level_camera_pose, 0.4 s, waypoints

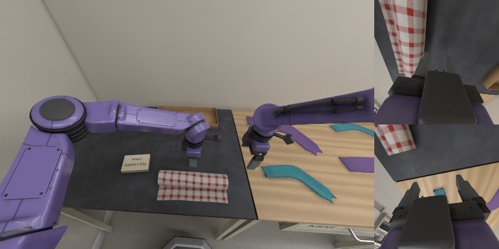R 247 499 311, 0 100 0, 8 0 100, 94. L 26 543 318, 0 100 0, 7 0 100, 39. Base. Head 4 46. Camera 616, 0 72 70, 100 0 0
R562625328500600500508500600094 L506636330500600500507500600039 B500500500 E500500

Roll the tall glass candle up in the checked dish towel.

L506638320500600500507500600039 B501500500 E500499
